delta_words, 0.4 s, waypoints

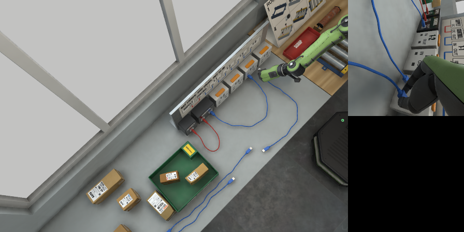R 255 1558 785, -25 72 64, -88 9 -46, 2, tips 16 35 124, 16 59 126, 7 45 63, -10 43 56. Base. Camera 1621, -14 93 33, 99 15 0

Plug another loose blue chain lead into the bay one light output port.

R left 7 down 11 away 5 tipnear 7 ccw 14 tipright 1 close 2t502517494i503483493m500500500r500500500 B500500500
